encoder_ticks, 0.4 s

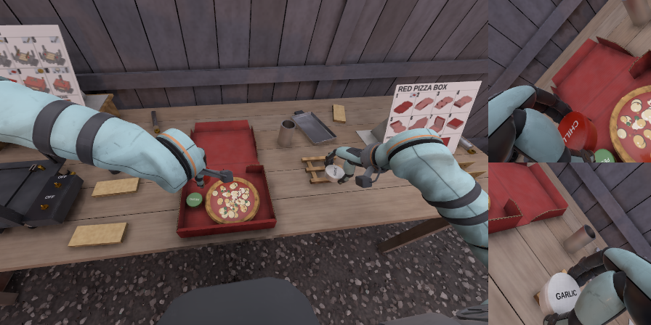R joints 9 60 6 137 86 -103 63, 393 -305 148, 1 0 -100, 98 17 1, 39, tips 13 11 105, 18 64 105, 4 62 105. L joints 109 48 -95 131 87 -95 141, 406 56 177, 0 -1 -100, -100 1 0, 39, tips 13 -13 104, 18 -65 105, 3 -65 105. Torso joints 251. Base. Head -8 44. Camera 130 -6 553, 63 -10 -77, -14 -99 2
2156,2730,2116,3605,3023,876,2761,39,13,11,105,18,64,105,4,62,105,3287,2595,972,3542,3039,971,3655,39,13,-13,104,18,-65,105,3,-65,105,251,0,0,2048,1958,2549

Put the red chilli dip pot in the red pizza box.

2159,2731,2113,3605,3023,874,2765,24,14,26,103,16,53,103,4,57,103,3285,2598,972,3543,3037,972,3654,24,15,-34,100,17,-50,102,4,-58,103,251,0,2,2047,1958,2549
